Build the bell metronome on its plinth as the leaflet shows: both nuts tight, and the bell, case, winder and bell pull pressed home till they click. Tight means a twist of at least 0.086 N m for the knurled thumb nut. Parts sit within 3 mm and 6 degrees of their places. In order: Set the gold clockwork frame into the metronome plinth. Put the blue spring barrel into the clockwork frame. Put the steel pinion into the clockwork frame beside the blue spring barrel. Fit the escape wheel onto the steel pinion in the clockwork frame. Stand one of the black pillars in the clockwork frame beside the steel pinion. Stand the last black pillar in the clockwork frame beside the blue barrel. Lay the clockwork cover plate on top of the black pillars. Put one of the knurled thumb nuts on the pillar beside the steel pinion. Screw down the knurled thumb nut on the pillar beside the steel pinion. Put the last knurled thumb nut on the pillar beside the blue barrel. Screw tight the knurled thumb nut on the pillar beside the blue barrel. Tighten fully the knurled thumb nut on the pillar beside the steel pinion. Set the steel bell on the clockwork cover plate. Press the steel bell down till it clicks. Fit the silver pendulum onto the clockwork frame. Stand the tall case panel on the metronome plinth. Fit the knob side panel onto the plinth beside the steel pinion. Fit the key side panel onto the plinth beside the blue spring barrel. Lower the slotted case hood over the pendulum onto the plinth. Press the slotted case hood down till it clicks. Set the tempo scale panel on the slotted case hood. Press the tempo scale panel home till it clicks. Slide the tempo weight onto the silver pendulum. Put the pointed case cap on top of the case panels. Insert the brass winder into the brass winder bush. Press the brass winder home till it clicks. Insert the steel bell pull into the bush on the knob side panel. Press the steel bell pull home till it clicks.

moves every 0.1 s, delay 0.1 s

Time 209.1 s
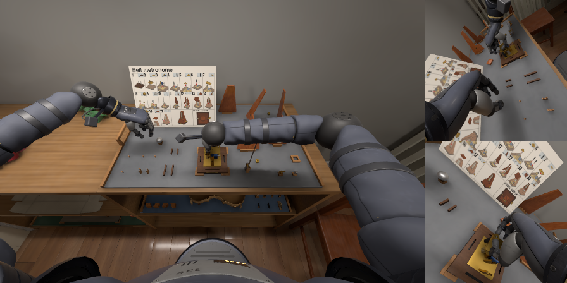C550 R496624352499600499497501600003t518534606i518560607m507545563r490542556l478542551e580563318 L434607355500600500404500473007t515469624i515437625m506456574r490460566l479461560e376558281 E500550

R499500499501555499500
R499500499500555499500e450506502
R499500499499555499500e450489503
R498500499500553499500t501505498i501494497e455489500
R499500499501545499500t500501499i500498499e464496497
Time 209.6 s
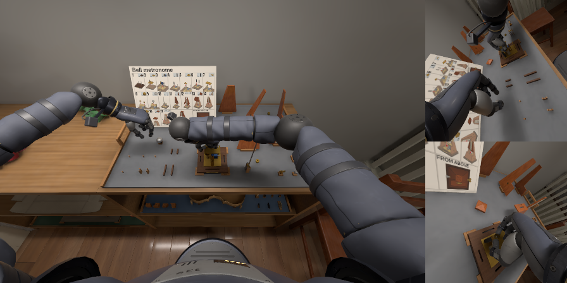C550 R496624352500600500583500556003t517534606i518560607m507545563r490542556l478542551e555566320 L434607355500600500404500473007t515469624i515437625m506456574r490460566l479461560e376558281 E500550

R499499499500534500500t501499500i500501500e474493498
R499499500500519500500t501497500i499502500
Rt501496501i499503500
Rt501498500i500502500
Rm500500501r500500501l500500501
